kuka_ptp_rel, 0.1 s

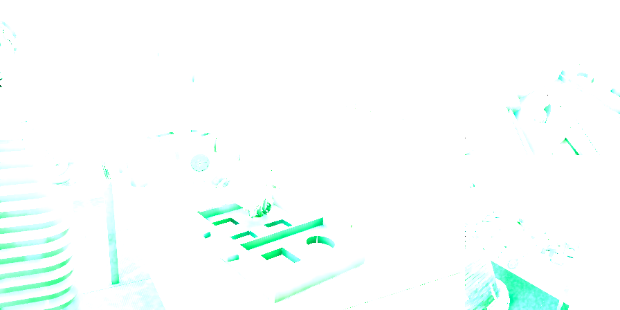R joints 26 28 75 29 -54 42, 611 -427 38, 34 41 -85, 78 -63 0, 18, tips 16 24 124, 15 70 125, 6 45 63, -10 43 56, -22 41 51. Torso joints 376. Base. Camera 243 -1329 495, 30 90 -31, 95 -31 2

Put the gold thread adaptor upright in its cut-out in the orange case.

PTP_REL {A1 -0.89, A2 0.78, A3 3.49, A4 -0.99, A5 -3.19, A6 0.74}
GRIP(42.6)
SET_thumb({thumb_x -0.5, thumb_y -3.9, thumb_z 0.0})
SET_index({index_x 0.0, index_y 3.9, index_z 0.0})
SET_middle({middle_x 0.0, middle_y 0.0, middle_z 1.5})
SET_little({little_x 0.0, little_y -0.1, little_z 1.1})
